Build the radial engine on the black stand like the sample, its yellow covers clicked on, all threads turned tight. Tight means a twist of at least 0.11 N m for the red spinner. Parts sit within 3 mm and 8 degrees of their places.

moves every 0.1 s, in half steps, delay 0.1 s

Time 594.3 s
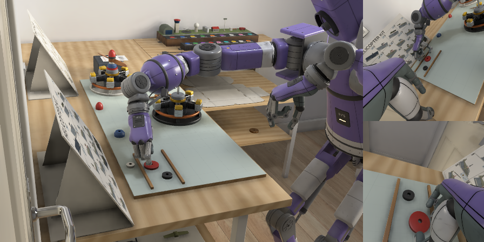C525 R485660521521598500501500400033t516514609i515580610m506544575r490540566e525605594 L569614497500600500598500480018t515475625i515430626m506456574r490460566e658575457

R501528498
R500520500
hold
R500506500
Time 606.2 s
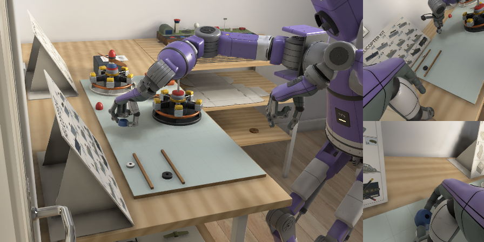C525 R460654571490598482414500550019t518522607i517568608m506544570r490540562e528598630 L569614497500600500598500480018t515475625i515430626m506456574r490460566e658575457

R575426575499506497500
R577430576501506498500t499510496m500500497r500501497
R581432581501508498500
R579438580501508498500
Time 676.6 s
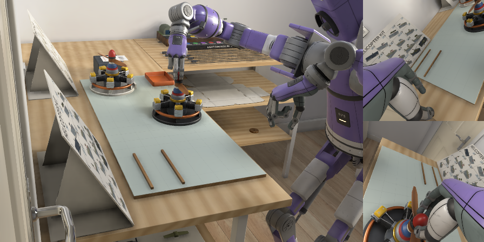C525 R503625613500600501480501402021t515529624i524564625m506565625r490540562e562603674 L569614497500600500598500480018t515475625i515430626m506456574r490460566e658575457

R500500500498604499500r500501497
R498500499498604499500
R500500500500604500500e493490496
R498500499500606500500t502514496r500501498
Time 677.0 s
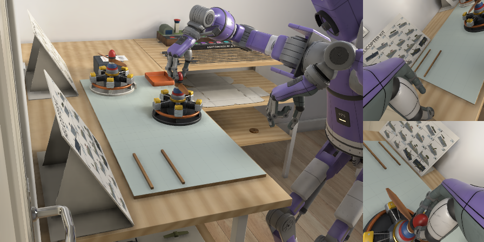C525 R503625613500600500418500443021t515528624i524564625m506565625r490541558e570605678 L569614497500600500598500480018t515475625i515430626m506456574r490460566e658575457

R497500501500608500500
R499500502500606500500
R499500502500600500500
R497500501500562500500
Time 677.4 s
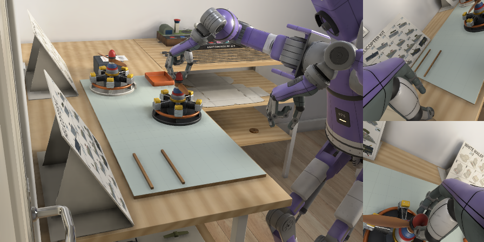C525 R503625613500600500402500517021t515528624i524564625m506564625r490542556e561600673 L569614497500600500598500480018t515475625i515430626m506456574r490460566e658575457

R498500499500524500500
hold
R499500502500500500500
Rt502511497i499495498m500496498r500501499
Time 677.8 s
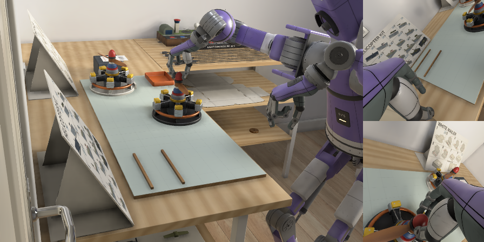C525 R503625613500600500410500544021t515528624i524563625m506564625r490542556e555598669 L569614497500600500598500480018t515475625i515430626m506456574r490460566e658575457

R500500500500496500500t501504499i500498499m500499499r500501500
R500500500500490500500t500499500i500501500m500501500r500499500
R500500500500482500500t500499500i500501500m500501500r500499501
R500500500500472500500t500498500i500502500m500502500e520512518
R500500500498442499500t500498500i500503500m500503500
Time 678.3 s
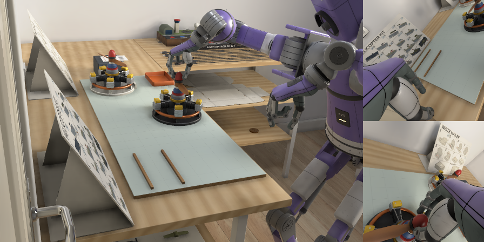C525 R503625613499600500407500537024t515526624i524565625m506565625r490542556e556598670 L569614497500600500598500480018t515475625i515430626m506456574r490460566e658575457

R500500500498414499500t500498500e560528535
R501498503500402500500t500499500i500502500m500502500
R500500500500398500500i500502500r500499504e545524522
R498500499499396502500m500501500r500499505
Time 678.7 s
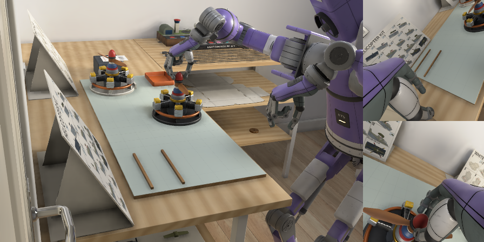C525 R503626613501600500401501484029t515524624i524567625m506568625r490542557e566603677 L569614498500600500598500480018t515475625i515430626m506456574r490460566e658576457

R498500499497398501500r500499506
R499500502498400499500r500499505e486504492
R499498502500398500500r500499504
R500500500499396502500
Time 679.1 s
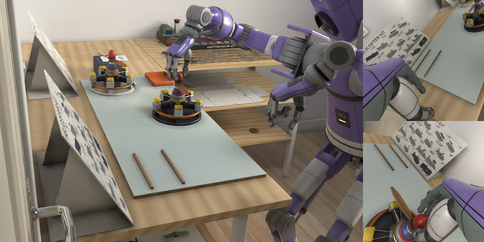C525 R503626613501600500439501421030t515524624i524569625m506569625r490541563e568605677 L569614497500600500598500480018t515475625i515430626m506456574r490460566e658575457

R500502500500396500500
R500500500500398500500
R500500500500396500500r500500501
R500500500500396500500
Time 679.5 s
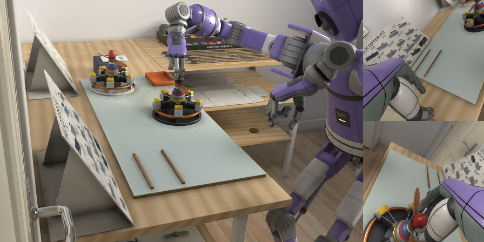C525 R503625613501600500509500400030t515524624i524569625m506569625r490540565e557600671 L569614497500600500598500480018t515475625i515430626m506456574r490460566e658575457

R501500498502404501500
R501500498502428501500
R500500500502452501500
R499500502500464500500
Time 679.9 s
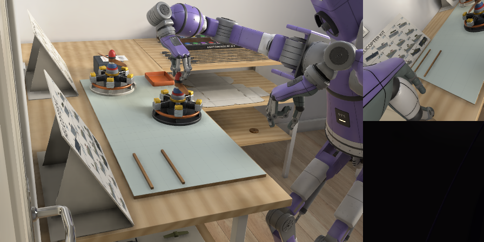C525 R503625613501600500569500428030t515524624i524569625m506569625r490540566e545595660 L569614497500600500598500480018t515475625i515430626m506456574r490460566e658575457

R500500500500466500500e485486481 Le500502500
R501502498502468501500e489476483
R499500497502470501500e492466485 Le502496501
R499500502500478500500
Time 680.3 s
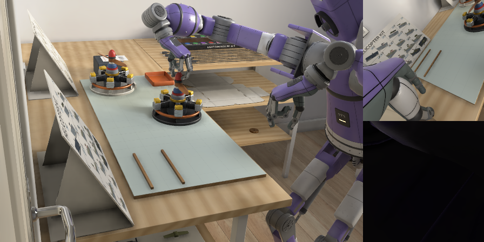C525 R503625613500600500585500448030t515524624i524569625m506569625r490540566e541592656 L569614497500600500598500480018t515475625i515430626m506456574r490460566e658575457

hold
hold
hold
R501500498502504501500t500501500i499498500m500499500
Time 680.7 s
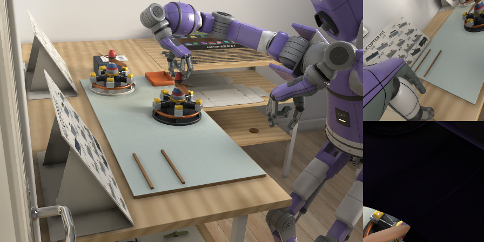C525 R503625613500600500590500456030t515524624i524569625m506569625r490540566e541589655 L569614497500600500598500480018t515475625i515430626m506456574r490460566e658575457

R500500500500506500500t500504500i499495500m500496500
R500500500500508500500
R500502500500516500500t500504500i500495500m500496500
R500502500500548500500t500499500i500499500m499500500
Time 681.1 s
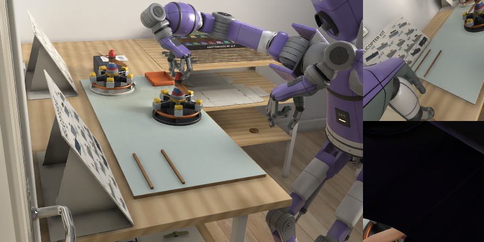C525 R503625613500600500588500453024t515527624i523565625m506566625r490540566e541590655 L569614497500600500598500480018t515475625i515430626m506456574r490460566e658575457

R500502500500582500500t501506499i500497499m500498499r500500499
R500500500500602500500t502512497i499495498m500495498r500500497
R500500500500606500500t502514497i499494498m500494498e562544561 Le502500501
R500498500497606501500t502514496i499493498m500494498r500500497
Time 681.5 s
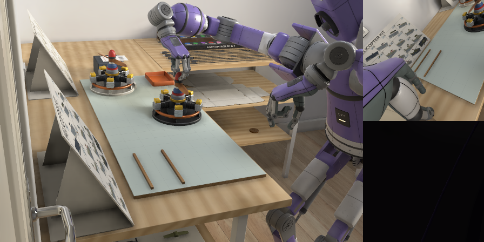C525 R503626613500600501554501416022t515528624i524564625m506565625r490540565e548596664 L569614498500600500598500480018t515475625i515430626m506456574r490460566e658575457

R500498500498606499500r500500497
R500498500498608499500t502514496i499492498m500493498r500500497
R500498500500606500500r500500497
R500498500500602500500r500500497e545520522
